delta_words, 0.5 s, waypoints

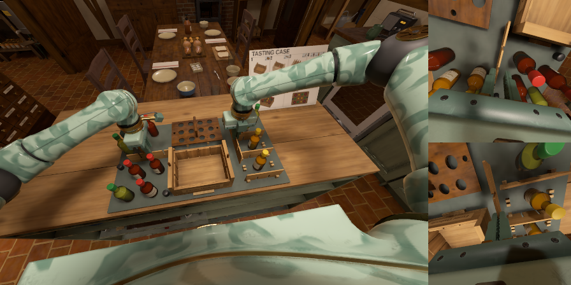R 86 457 354, -1 100 0, 99 1 17, 3. L -258 465 302, 0 100 -1, 16 -1 -99, 18. Base. Camera 574, 0 82 57, 100 0 0

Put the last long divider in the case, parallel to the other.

R left 11 up 75 near 12 ccw 17 close 3 L right 0 B500500500
